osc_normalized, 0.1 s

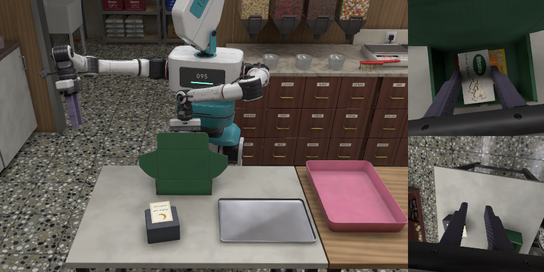R 545 -407 365, 24 18 -95, -96 -13 -27, 32. L 367 -28 142, 34 8 -94, 21 -98 -1, 57. Base. Camera 1755 297 1072, -85 -15 -50, -18 98 1

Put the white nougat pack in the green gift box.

[0.000, 0.000, 0.000, 0.000, 0.000, 0.000, 0.49, 0.008, -0.013, -0.026, 0.001, -0.007, -0.013, 0.14, 0.000, 0.000, 0.000]
